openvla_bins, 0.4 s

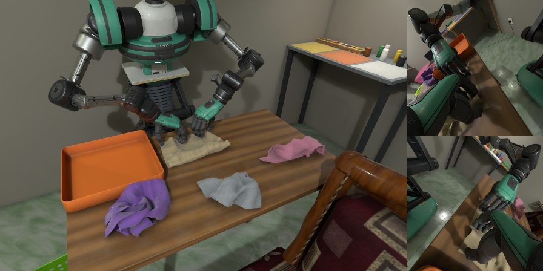R -121 17 907, 1 83 56, 89 -26 37, 51, tips 15 13 124, 21 79 125, 4 78 125, -12 79 122, -28 81 109. L -1 -19 961, -3 83 56, 89 -24 39, 30, tips 16 -27 123, 21 -71 125, 4 -72 125, -12 -68 122, -28 -70 109. Base. Camera 541, 1 -83 -56

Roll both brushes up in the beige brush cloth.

128 129 129 128 128 128 89 128 140 127 128 123 128 128 126 128 128 124 128 128 124 128 128 128 128 128 128 128 109 128 133 129 128 125 128 128 125 128 128 121 128 128 121 128 128 128 128
